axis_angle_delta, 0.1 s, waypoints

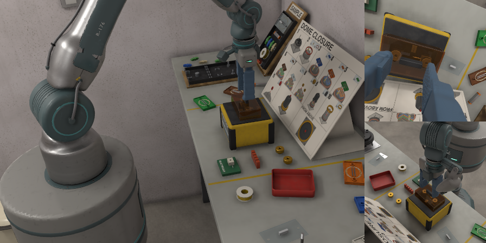R 573 132 162, 1 10 -100, 22 97 10, 51. Camera 40 -938 806, 24 81 -53, 93 -35 -10

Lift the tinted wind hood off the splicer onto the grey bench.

position: -0.1 -0.1 -1.8; rotation: -0.63 0.16 0.76 1.0; gripper: 4.9
